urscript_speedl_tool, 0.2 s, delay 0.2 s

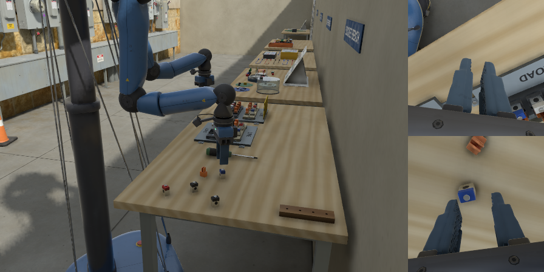R 65 494 1127, 0 100 1, -18 -1 98, 38. L 4 467 1854, 0 100 1, 82 0 57, 14. Base. Camera 564, 0 34 94, 100 0 0

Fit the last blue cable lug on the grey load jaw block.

speedl(in_tool([0.000, 0.000, 0.000, 0.00, 0.00, 0.00]), a=5) # right
rq_move(152) # right
speedl(in_tool([0.000, 0.000, 0.000, 0.00, 0.00, 0.00]), a=5) # left
rq_move(216) # left
set_base([0.000, 0.000, 0.00])
